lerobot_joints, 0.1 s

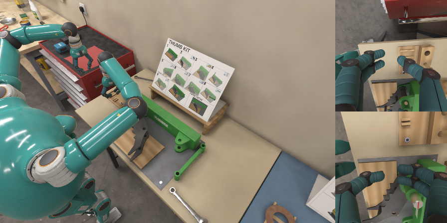R joints 105 32 -64 89 98 -95 82, 437 43 177, -1 9 -100, 100 -2 -1, 21, tips 0 -20 130, 12 19 131, -12 18 131. L joints 112 84 -83 104 -69 94 36, 439 306 220, 0 0 -100, 99 -13 0, 23, tips 0 20 146, 12 -20 146, -12 -20 147. Torso joints 471. Base. Camera 81 -682 900, 49 44 -75, 67 -74 0
{"right_j1.pos": 104.9, "right_j2.pos": 32.1, "right_j3.pos": -64.2, "right_j4.pos": 88.8, "right_j5.pos": 98.5, "right_j6.pos": -94.9, "right_j7.pos": 81.6, "right_grip.pos": 17, "right_thumb_x.pos": 0.0, "right_thumb_y.pos": -19.7, "right_thumb_z.pos": 129.7, "right_index_x.pos": 11.5, "right_index_y.pos": 18.7, "right_index_z.pos": 130.9, "right_middle_x.pos": -11.5, "right_middle_y.pos": 18.4, "right_middle_z.pos": 130.9, "left_j1.pos": 112.0, "left_j2.pos": 84.3, "left_j3.pos": -83.2, "left_j4.pos": 103.8, "left_j5.pos": -69.0, "left_j6.pos": 94.0, "left_j7.pos": 36.3, "left_grip.pos": 18, "left_thumb_x.pos": 0.0, "left_thumb_y.pos": 20.4, "left_thumb_z.pos": 145.7, "left_index_x.pos": 11.5, "left_index_y.pos": -19.5, "left_index_z.pos": 146.4, "left_middle_x.pos": -11.5, "left_middle_y.pos": -19.8, "left_middle_z.pos": 146.8, "t1.pos": 471.3, "forward.pos": 0.0, "left.pos": 0.0, "turn_left.pos": 0.0}

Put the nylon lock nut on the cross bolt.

{"right_j1.pos": 106.8, "right_j2.pos": 22.9, "right_j3.pos": -68.5, "right_j4.pos": 77.1, "right_j5.pos": 95.6, "right_j6.pos": -96.3, "right_j7.pos": 78.4, "right_grip.pos": 17, "right_thumb_x.pos": 0.0, "right_thumb_y.pos": -20.2, "right_thumb_z.pos": 129.5, "right_index_x.pos": 11.5, "right_index_y.pos": 19.3, "right_index_z.pos": 130.8, "right_middle_x.pos": -11.5, "right_middle_y.pos": 18.3, "right_middle_z.pos": 131.0, "left_j1.pos": 110.3, "left_j2.pos": 90.9, "left_j3.pos": -83.1, "left_j4.pos": 102.5, "left_j5.pos": -69.7, "left_j6.pos": 95.4, "left_j7.pos": 32.8, "left_grip.pos": 18, "left_thumb_x.pos": 0.0, "left_thumb_y.pos": 20.4, "left_thumb_z.pos": 145.7, "left_index_x.pos": 11.5, "left_index_y.pos": -20.2, "left_index_z.pos": 146.4, "left_middle_x.pos": -11.5, "left_middle_y.pos": -19.5, "left_middle_z.pos": 146.6, "t1.pos": 471.6, "forward.pos": -0.1, "left.pos": -0.2, "turn_left.pos": 0.0}
